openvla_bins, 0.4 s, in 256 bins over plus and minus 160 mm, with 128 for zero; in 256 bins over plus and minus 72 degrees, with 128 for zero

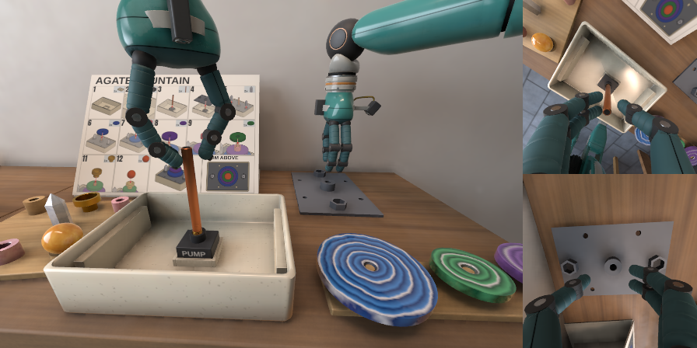R 160 -31 464, 0 93 36, -6 36 -93, 54, tips 0 -36 145, 12 35 146, -12 35 146. L -85 -29 234, 0 94 35, 85 -19 49, 20, tips 0 19 146, 12 -18 146, -12 -18 147. Base. Head -9 21. Camera 209, 0 -94 -35

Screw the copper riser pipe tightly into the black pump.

128 128 128 128 128 128 109 128 128 128 128 128 128 128 128 128 125 129 126 128 45 97 42 128 128 128 128 128 128 128 128 128 128 128 128 128 128
